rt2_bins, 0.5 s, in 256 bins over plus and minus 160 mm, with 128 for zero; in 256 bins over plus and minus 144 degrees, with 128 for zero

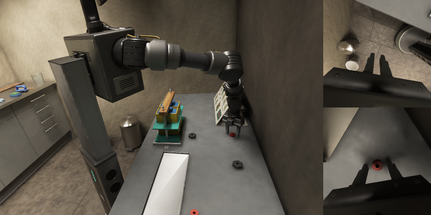R 531 -411 815, 0 0 -100, 2 -100 0, 52. L 506 430 1117, 0 0 -100, -76 -65 0, 16. Base. Camera -334 -848 1486, 57 69 -44, 73 -68 -13

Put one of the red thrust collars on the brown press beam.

0 128 128 128 128 128 128 206 128 128 128 128 128 128 217 128 128 128
